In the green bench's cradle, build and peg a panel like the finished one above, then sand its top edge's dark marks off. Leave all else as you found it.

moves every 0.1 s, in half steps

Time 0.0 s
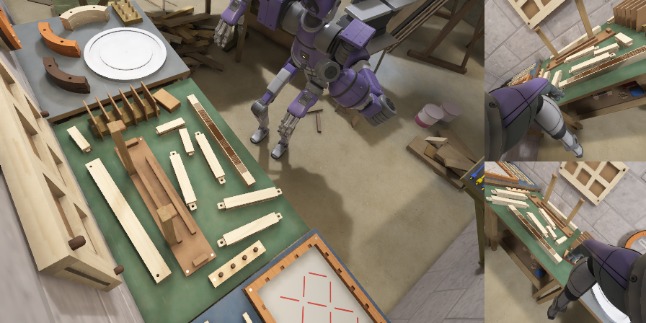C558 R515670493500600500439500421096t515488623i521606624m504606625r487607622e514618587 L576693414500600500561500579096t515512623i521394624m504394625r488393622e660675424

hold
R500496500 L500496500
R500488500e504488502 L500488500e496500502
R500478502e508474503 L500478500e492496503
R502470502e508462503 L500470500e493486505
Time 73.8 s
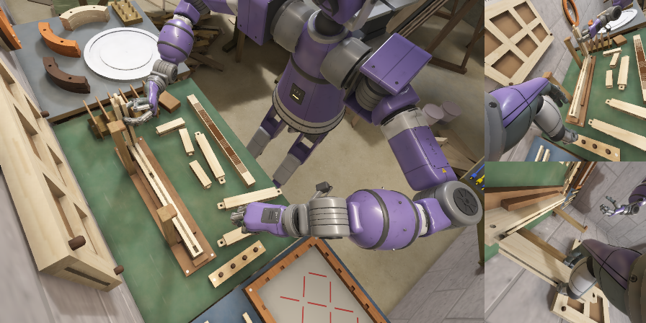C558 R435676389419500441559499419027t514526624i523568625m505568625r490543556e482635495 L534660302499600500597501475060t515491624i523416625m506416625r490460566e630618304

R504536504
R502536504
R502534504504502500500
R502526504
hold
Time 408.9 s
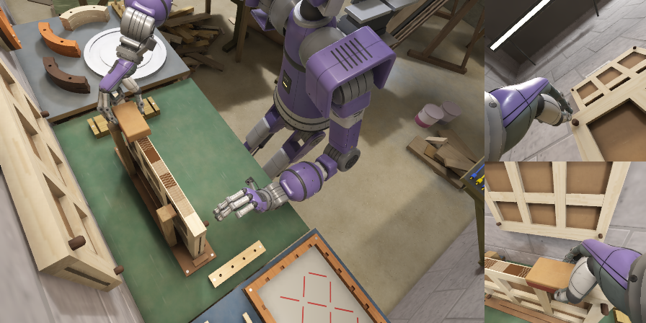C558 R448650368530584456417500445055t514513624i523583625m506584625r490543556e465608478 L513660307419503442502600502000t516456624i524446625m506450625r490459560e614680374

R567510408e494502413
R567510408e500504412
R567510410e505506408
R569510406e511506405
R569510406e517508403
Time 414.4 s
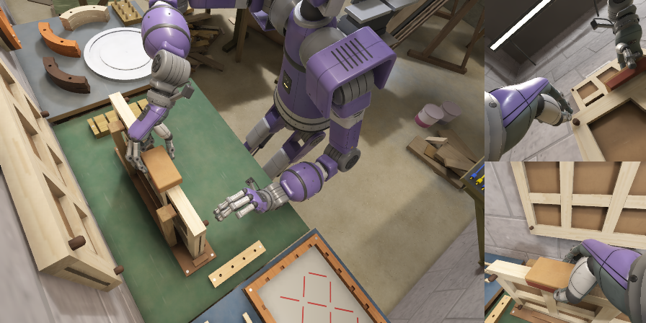C558 R470650338530584455417500445055t515513624i524583625m507583625r490543556e466608449 L513660307419502442502600501000t516456624i524446625m506450625r490459560e614680374

R435508590e485500591
R435508590e492500590
R435508590e498500586
R435508588e500500582
R442508581e505500575
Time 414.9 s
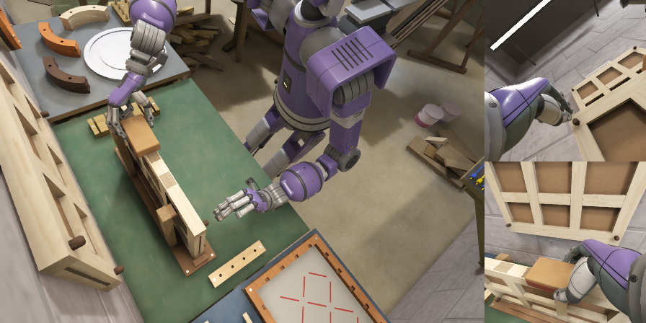C558 R453650362530584455417500445055t515513624i524583625m507583625r490543556e464607473 L513660307419502442502600502000t516456624i524446625m506450625r490459560e615680374

R458508560e505500551
R489508515
R523508464
R549508432
R558508421 Lm500502499
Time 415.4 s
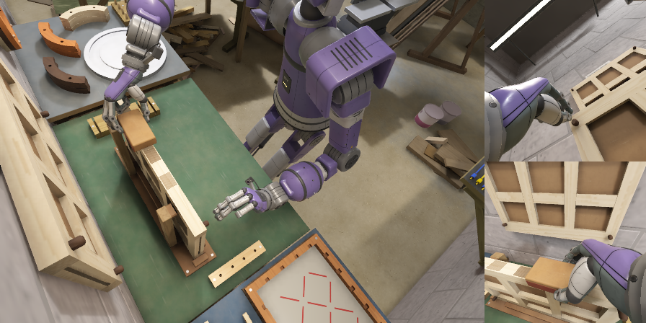C558 R453650361530584455417500445055t514513624i523583625m506584625r490543556e464608472 L513660307419502442502600502000t516456624i524446625m506450625r490459560e614680374

R562508417e500500418
R560508417e506498416
R560508417e510502413
R562508415e516506413
R562508417e520506412
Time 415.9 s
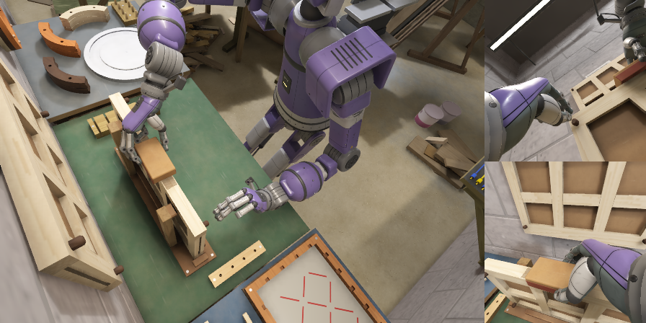C558 R468650340530585456417500445055t514513624i523583625m506584625r490543556e466607450 L513660307419503442502600502000t516456624i524446625m506450625r490459560e614680374

R562508415e527506410
R560508417e532506413
R560508419e538506415
R553508427e539504425
R541508444
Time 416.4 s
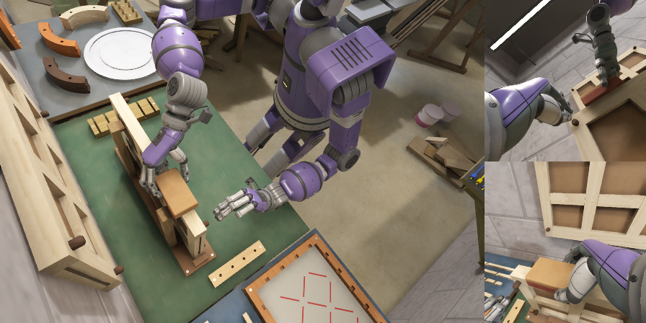C558 R484650319530585456417501445055t514513624i523583625m506584625r490543556e475608428 L513660307419502442502600502000t516456624i524446625m506450625r490459560e614680374

R509508491
R474508538
R449508570e463500569
R440508581e462498581
R438508583e466500585
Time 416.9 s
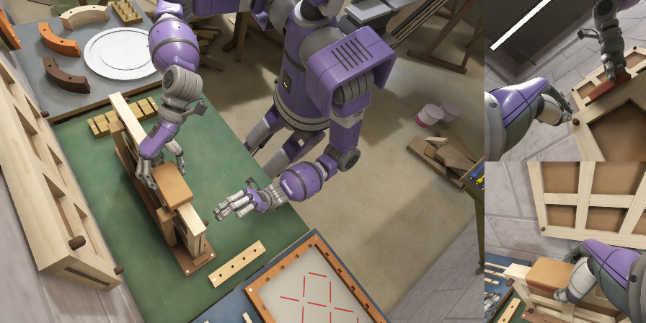C558 R478650328530584455417500444055t515513624i524583625m507583625r490543556e470608437 L513660307419502442502600502000t516456624i524446625m506450625r490459560e614680374

R438508585e470500588
R440508585e478500586
R440508585e484500585
R438508585e488500583
R438508585e492500582
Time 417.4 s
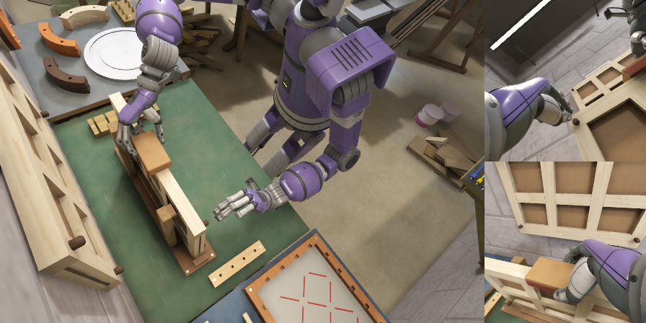C558 R462650349530584455417500445055t515513624i524583625m507583625r490543556e465607461 L513660307419503442502600502000t516456624i524446625m506450625r490459560e615680374

R440508583e499500578
R440508585e503500577
R447508575e506500565
R456508562
R472508538
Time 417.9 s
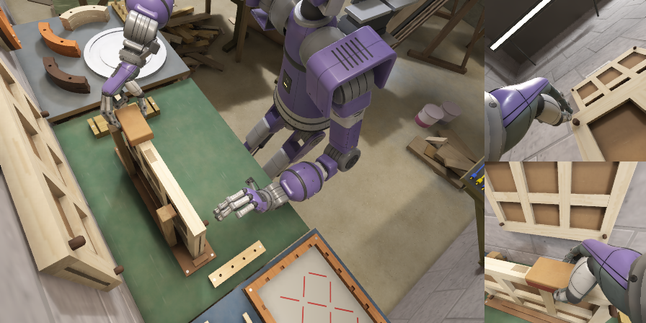C558 R448650369530584455417500444055t515513624i523583625m506583625r490543556e465607479 L513660307419502442502600501000t516456624i524446625m506450625r490459560e614680374

hold
R496508504
hold
R498506502
R500500498
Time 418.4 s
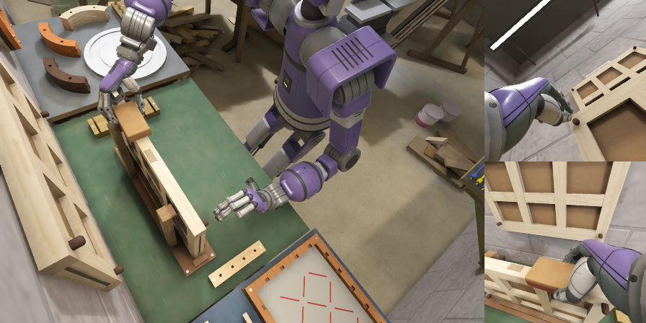C558 R447650370530584456417500444055t515513624i523583625m506583625r490543556e465607480 L513660307419502442502600502000t516456624i524446625m506450625r490459560e614680374

R505488494
R505468494500498500500
R502454498500494500500
R500468500
hold
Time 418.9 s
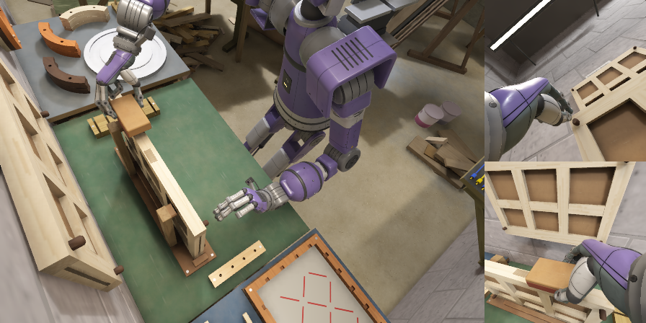C558 R448643369531585457418501442055t514513624i523583625m506584625r490543556e465604479 L513660307419502442502600502000t516456624i524446625m506450625r490459560e614680374

hold
R500500500t506548483i499474495
R502498502500498500500
R507490511502484500500
R514484521504470502500
R519486528504462502500
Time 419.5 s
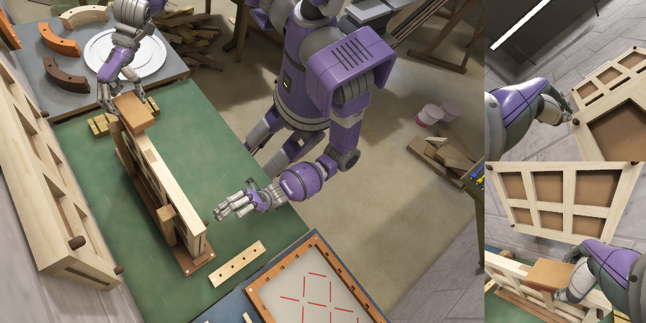C558 R449641372535586462425501434055t514513624i524583625m507584625r490543556e466604481 L513660307419502442502600502000t516456624i524446625m506450625r490459560e614680374

R525496532504460502500
R529502537504460502500
R529506537504462504500e502508518
R528512539504462504500e502508516
R528514539506460503500
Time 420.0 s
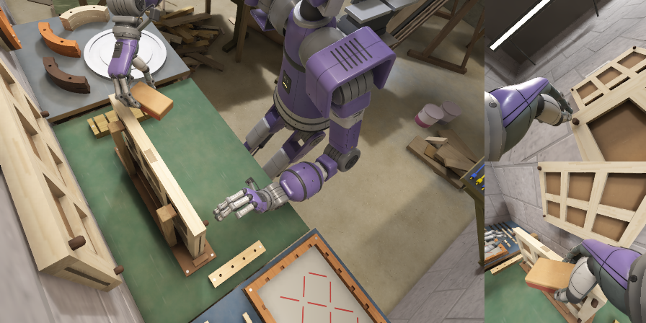C558 R457642382543588479453502411055t514513624i524583625m507584625r490543556e466607486 L513660307419503442502600502000t516456624i524446625m506450625r490459560e615680374

R528516541504460502500
R528520541504460502500 Lm500501500
R528522541504462504500t507548483i497474495
R528524543504462504500
R528528543502462502500
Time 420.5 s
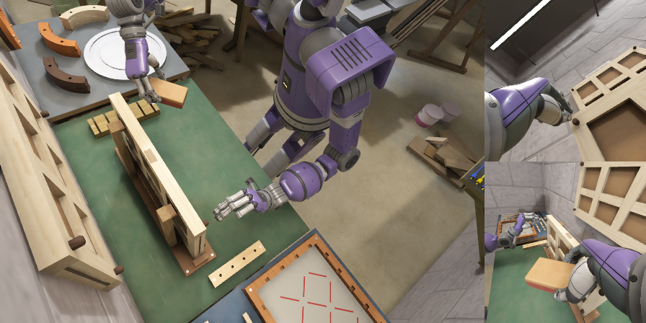C558 R465648394544590498488504401055t515513624i524583625m506583625r490543556e467611489 L513660307419502442502600502000t516456624i524446625m506449625r490459560e614680374

R528528541502460500500 Lm500502499
R526530541502460500500e502512504
R524532540500462500500e503510506
R522534540500462502500
R522538542500462500500
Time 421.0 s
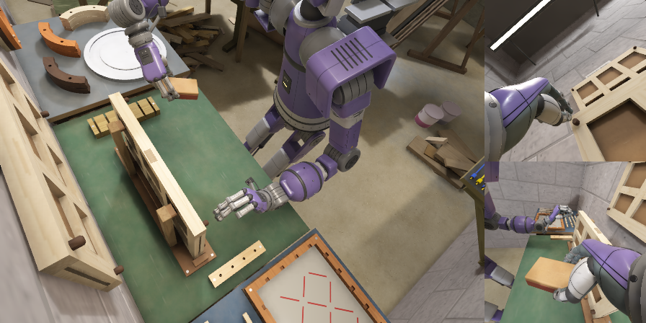C558 R472656406540591514524504403055t516513624i523583625m506583625r490543556e468615491 L513660307419502442502600502000t516456624i524446625m506450625r490459560e614680374

R520540540500462500500
R518538540500462500500
R519540538500460498500
R517542538500462498500 Lt500498498
R513544537498462498500
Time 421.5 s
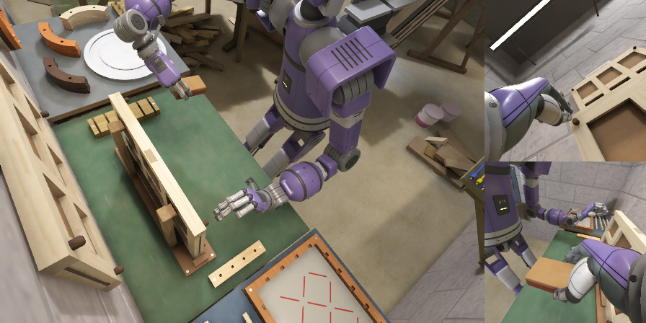C558 R477667417533590527557503418055t516513624i523583625m506583625r490543556e469621491 L513660307419503442502600502000t516456624i524446625m506450625r490459560e614680374

R511542537498462498500
R509544537500460498500e499512490
R507544535500460500500e497510488
R505544533500462498500e497514486
R503544532500462498500t504548483e500516484
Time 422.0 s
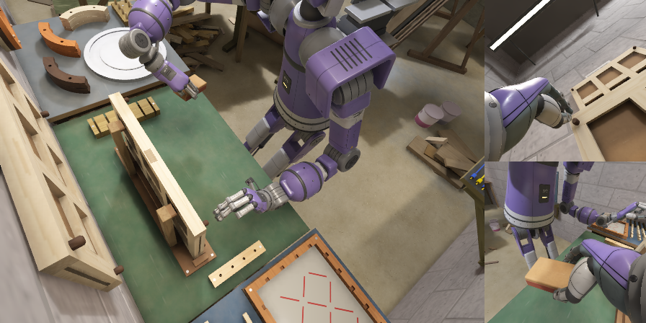C558 R478679428523590536583501444055t516513624i523583625m506583625r490543556e469625489 L513660307419503442502600502000t516457623i524447625m506450625r490459560e614680374

R499542530500462498500
R499542528502460498500
R495542528502462500500
R493540528502462500500
R490538525502462500500
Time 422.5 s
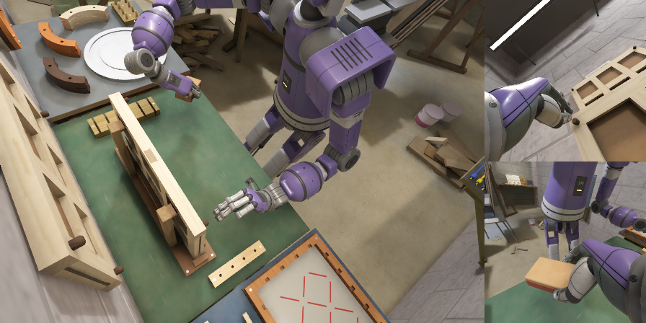C558 R477690436510590543597500477055t516513624i523583625m506583625r490543556e469630484 L513660307419503442502600502000t516457623i524447625m506450625r490459560e614680374

R488540523504460498500
R486536521504460500500
R484534519504462500500e494496473
R482534518504462500500e493488469
R480534518504462500500e495496471
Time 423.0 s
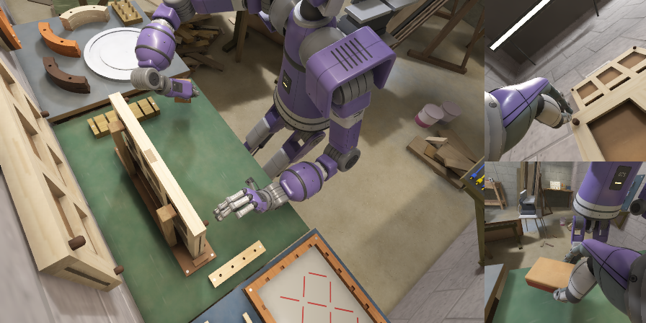C558 R472701442494588547599500514055t516513624i523583625m506583625r490543556e468631476 L513660307419503442502600502000t516457623i524447625m506450625r490459560e614680374

R478532516502462502500e498500476
R478532516502462502500e496494474
R477528514504462502500t503548483e496494474
R477530514504462500500e498504478 Lt500496500
R475532514504462500500e502508482
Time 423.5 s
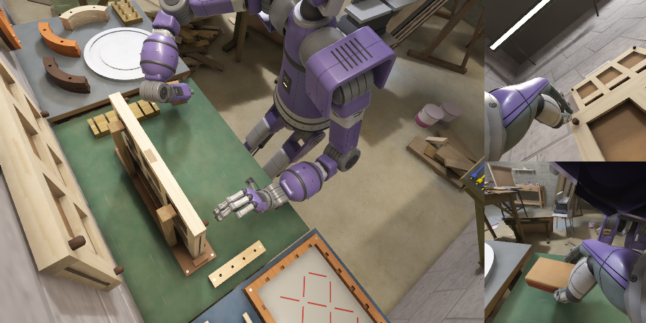C558 R465709446477587544588499548055t514513624i523583625m506583625r490543556e468631470 L513661307419503442502600502000t516457623i524447625m506450625r490459560e614680374

R475530514504462502500 Lt500496499
R477530512502462502500
R477530510502462502500
R481530508502466502500
R486526505502470502500
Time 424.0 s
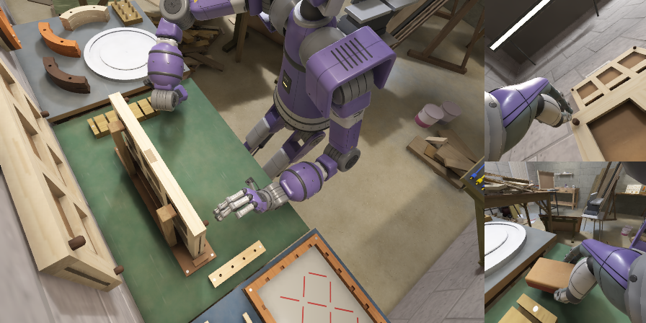C558 R458718449461585535566499575055t514513624i523583625m506583625r490543556e469634466 L513660307419503442502600502000t517456624i524447625m506450625r490459560e614680374

R494516503500482500500
R498504502500494500500
hold
hold
R502514500500504502500
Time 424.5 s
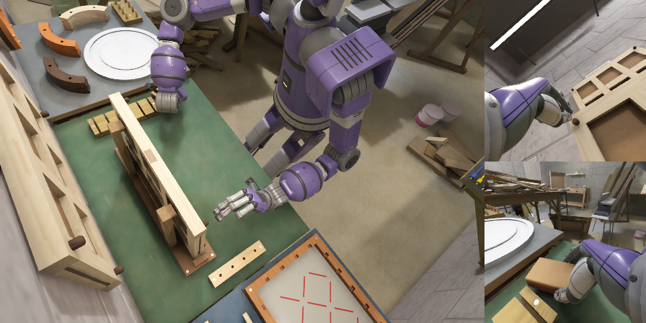C558 R457720449458585532560499580055t514513624i523583625m506583625r490543556e469634466 L513660307419503442502600502000t517456624i524447625m506450625r490459560e614680374

R502526500500504504500
R502526500
R500518500500502502500
R502510500
R500502500500500500500
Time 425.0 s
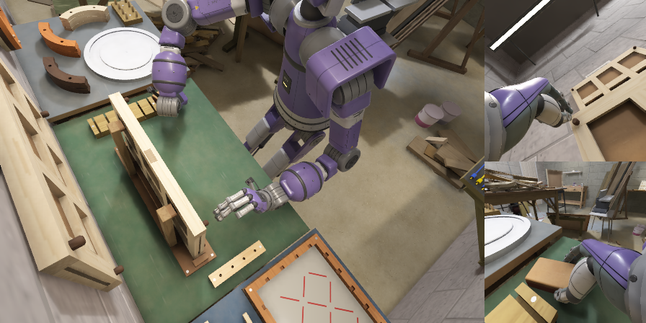C558 R458725449457584533562500578055t514513624i524583625m506583625r490543556e470638464 L513660307419502442502600502000t517456624i524447625m506450625r490459560e614680374

hold
Rt506548483
R500502500t504537490i499480497m499481495 L500500496502500498500t500498499m500501500r500500501
Rt501513499i500493500m500493499 L508498477507500489500t500509502i501492502m500490502r500500502
Rt499500500i500501500m500501500 L516496455514500479500t500530503i502475503m501474503r500501504
Rt499499500 L517494445520500476500t500542501i501463501m501458501r500501505
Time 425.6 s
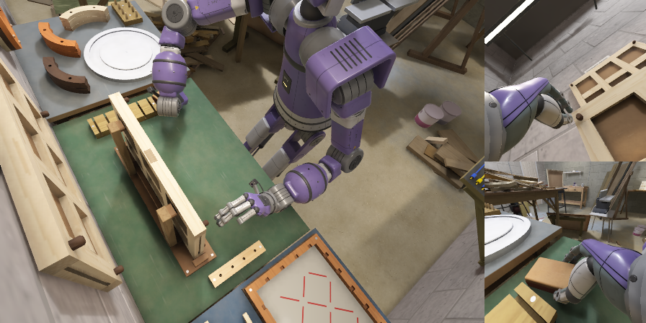C558 R458725449457584533562500579058t515511624i524584625m506584625r490543556e470638464 L514660302419512442510599507011t517465625i525438627m506440627r490459562e617679371

Rt499499500i499502500m500502500 L517496445523500474500t500536498i499472499m500467498
Rt500499500i500502500m500502500 L517496449523500472500t499521497i498481497m499479497
Rt500495499i500506500m500505500r500499502 L518498454523498470500
Rt501489499i500510500m500510500r500499505 L520500460523498472500
Rt501489500i500510500m500511500r500498506 L519504466523500472500
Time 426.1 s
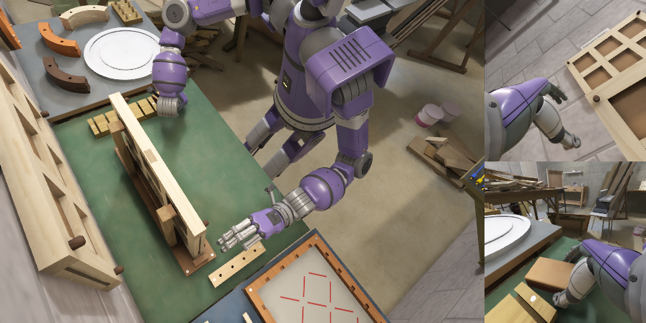C558 R458725449457584533562500579070t514506624i524591626m507590625r490542558e470638464 L520661289427544448535590528080t516501624i524406625m506406625r490460566e622675364

Rt501494501i500505500m500506500r500498506 L523510474523500472500
Rt500499501i500500499m499500500r500499505 L530516483523498472500t499500501e514486481
Ri500497500m500497500 L541522496521498472500
R500496498m500497500 L550528505521498472500
R511474491r500500501 L564526502521500470500t500499500
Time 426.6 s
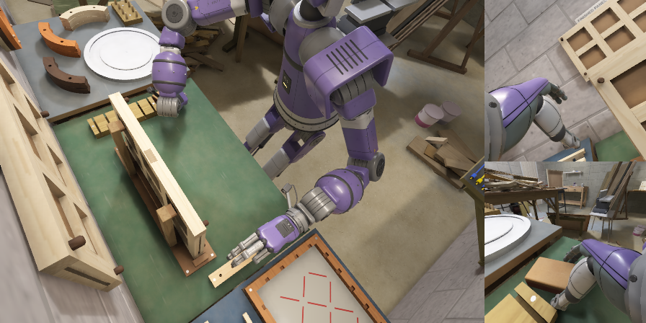C558 R458725449457584533562500579079t515500625i524594625m506594625r490540565e470638464 L530667286443571460555570545081t515501625i524406625m506405625r490460566e629669359

R522458484 L569518496519502472500
R517466488e492478497 L547508496510502481500
hold
L500502500500500498500
hold
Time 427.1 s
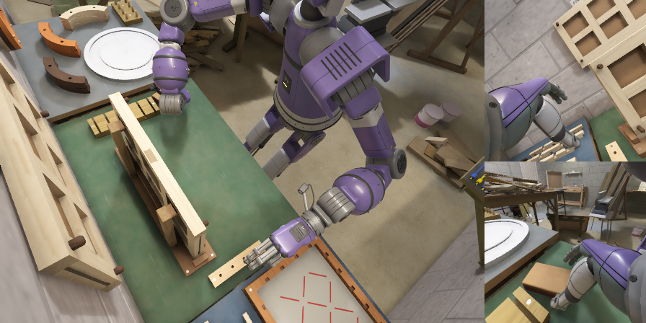C558 R461719447457584533562500579079t515500625i524593625m506594625r490540566e469634464 L540670286453582467565558550080t515500624i524406625m506405625r490460566e637660356

R502496498500502500500t500499500i500501500m500501500 L504500496502500498500
R509478491498510502500 L530494479507502487500
R511462485494518501500 L554488463514502475500
R507464485492528503500 L554484459517502473500
R501476488492534503500 L541486466514502479500
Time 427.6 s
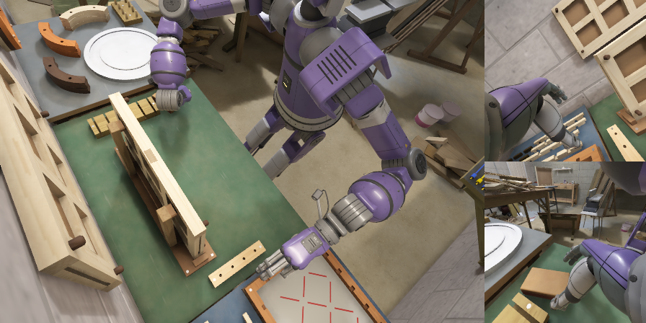C558 R463713444460585535571504570080t515499625i524594625m506594625r490540566e468632466 L549668280465590475573543553080t515500624i524406625m506405625r490460566e643648347

R493480491490536503500 L522492480507500487500
R491482493490534503500 L507498495502500496500
R491484493489536505500
R491486493489536505500
R488486495490534503500
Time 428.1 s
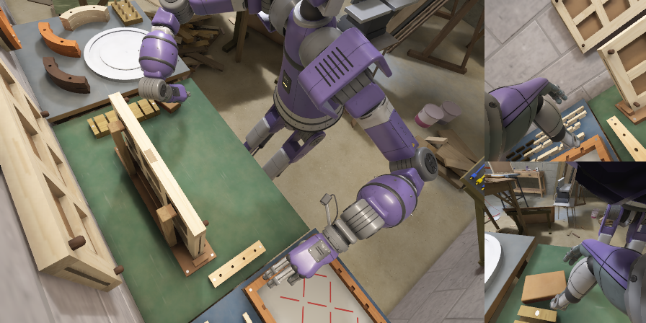C558 R461708442470587539590513542081t515499625i524594625m506594625r490540566e467630471 L552667278469593478575537554080t515500624i524406625m506405625r490460566e644644344

R486486495490534503500
R486488495490536503500
R486488495489536505500e498488518
R488488495491536505500
R487486493489536505500
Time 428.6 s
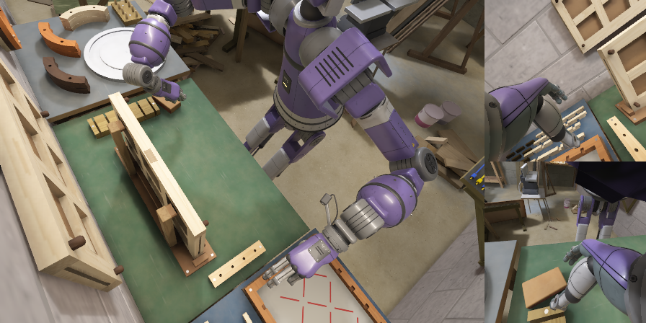C558 R458704441480590539598519508081t515499625i524594625m506594625r490540566e467627477 L552667278469593478575538554080t515500624i524406625m506405625r490460566e644644345

R486486495490534503500
R486486497490534503500
R486486495490536503500
R486486495489536505500
R486486495489534505500
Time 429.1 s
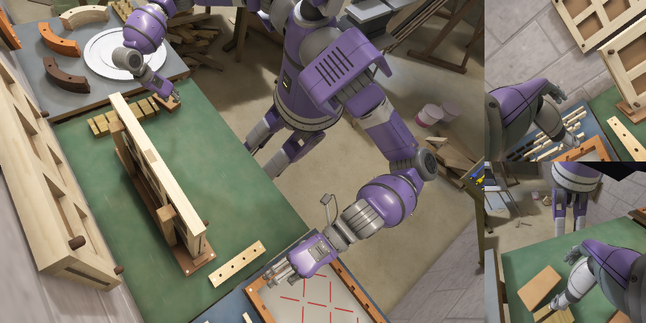C558 R454701439489593536594521474081t515499625i524594625m506594625r490540566e468626484 L552667278469593478575538554080t515500624i524406625m506405625r490460566e644644345

R486486495490534503500
R486486495490534503500
R484486495489536505500e505488529
R486484495489536505500
R486484495490534503500
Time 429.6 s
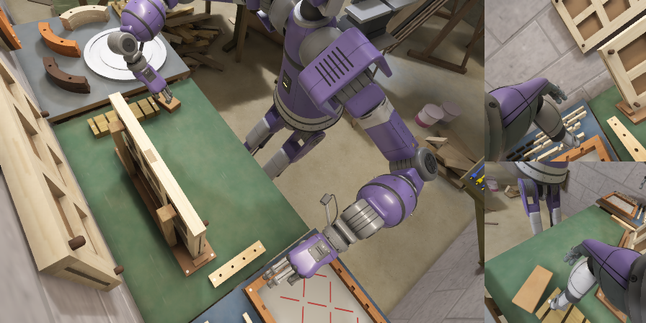C558 R451697437496596529579521443081t515499625i524594625m506595625r490540566e470624492 L552667278469593478575538554080t515500624i524406625m506405625r490460566e644644345

R486484495490534503500
R486486495489536505500
R486484495489536505500
R486484495490536503500
R486484495490534503500
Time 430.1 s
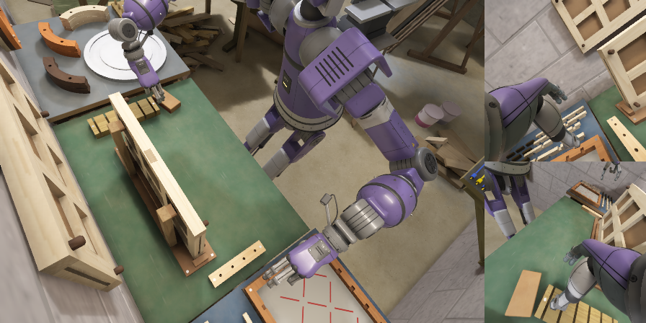C558 R447693435501598520555516418081t515499625i524594625m506595625r490540566e473623500 L552667278469593478575538554080t515500624i524406625m506405625r490460566e644644345

R486486495489534505500
R486486497489536505500
R486486497490536503500e513488529
R488484495490534503500e513486527
R488484495489534505500
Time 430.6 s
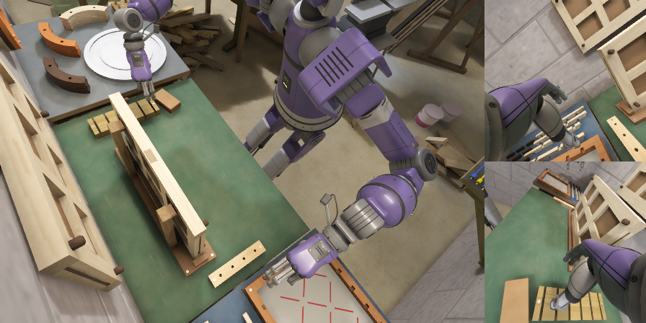C558 R444689434502599510525509404081t515499625i524594625m506595625r490540566e476620508 L552667278469593478575537554080t515500624i524406625m506405625r490460566e644644345

R486484495489536505500
R488484495490534503500
R490486495490530503500
R494490495492526503500
R496494498496516502500
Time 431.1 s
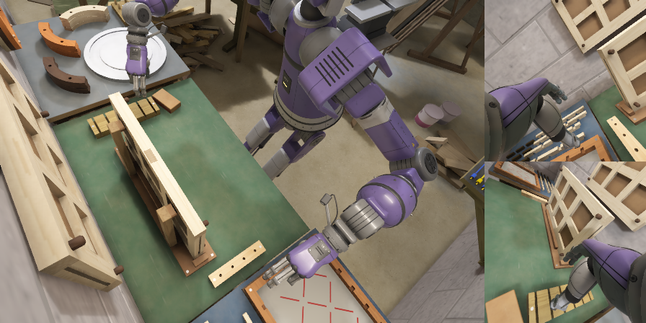C558 R441685432500600501495501400081t515499625i524594625m506595625r490540566e481619514 L552667278469593478575537554080t515500624i524406625m506405625r490460566e644644345

hold
hold
hold
R515500509502498500500
R532502521504496500500
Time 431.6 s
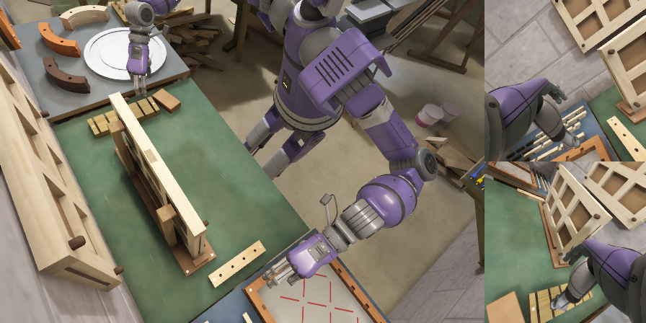C558 R443684433500600501493501400081t515499625i524594625m506595625r490540566e481618515 L552667278469593478575537554080t515500624i524406625m506405625r490460566e644644345

R541502530502498500500
R545502536498500502500
R539500530496502500500
R532498521
R517498510
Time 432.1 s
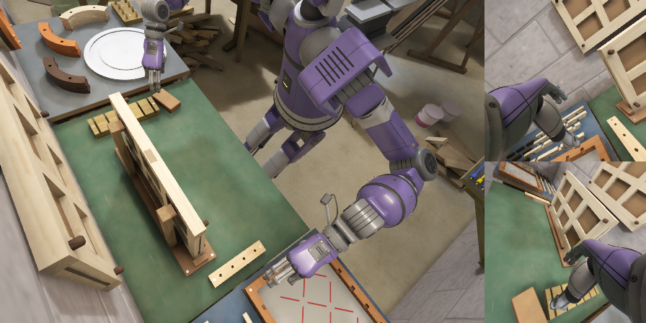C558 R453684440500600500493500400081t515499625i524594625m506595625r490540566e489616524 L552667278469593478575538554080t515500624i524406625m506405625r490460566e644644345

hold
hold
B500500501
B500502510
R500500500 B500506525
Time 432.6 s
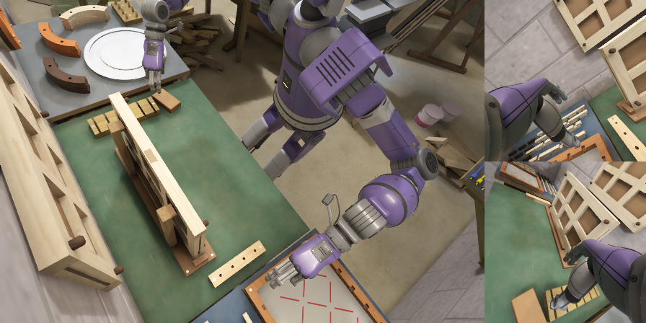C558 R453684438500600500495500400081t515499625i524594625m506595625r490540566e489616524 L555667277470593478574537556080t515500624i524406625m506405625r490460566e645644345

B500510542
B500513554
B500516564
B500516567
B499515563
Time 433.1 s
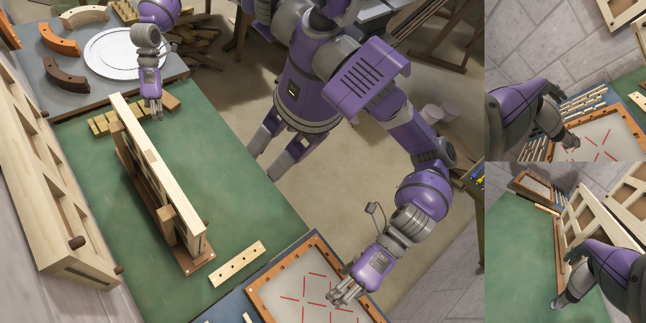C558 R457684405500600500517500401081t515499625i524594625m506595625r490540566e475616499 L592667270475593472560537571080t515500624i524406625m506405625r490460566e664644355

B499513556
B500510542
B500506527
hold
hold
